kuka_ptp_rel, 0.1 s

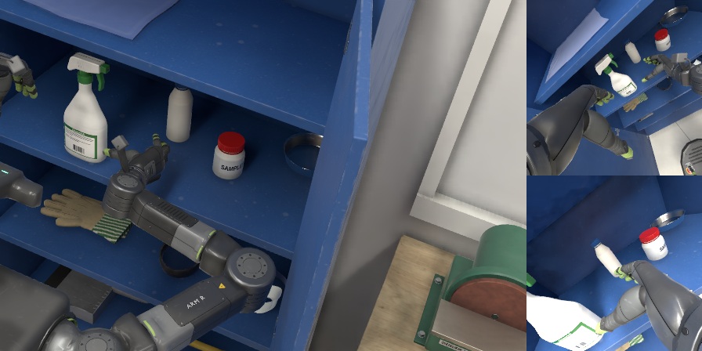R joints 90 29 -83 114 -161 72 -24, 557 19 94, 57 75 -32, 80 -60 2, 96, tips 15 -13 123, 21 106 124, 4 106 126, -13 107 122, -28 103 103. L joints 135 39 -68 102 101 -114 66, 334 158 282, 0 0 -100, -100 0 0, 96, tips 15 12 123, 21 -106 124, 4 -106 125, -13 -107 122, -28 -104 102. Torso joints 333. Camera -614 -611 1174, 74 20 -64, 38 -91 15

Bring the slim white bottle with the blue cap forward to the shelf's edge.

R: PTP_REL {A1 4.97, A2 -1.25, A3 -7.49, A4 -3.27, A5 -0.84, A6 -1.01, A7 7.97}
L: PTP_REL {A1 -0.14, A2 0.13, A3 -0.02, A4 0.31, A5 0.01, A6 0.11, A7 0.15}
SET_torso({t1 1.4})
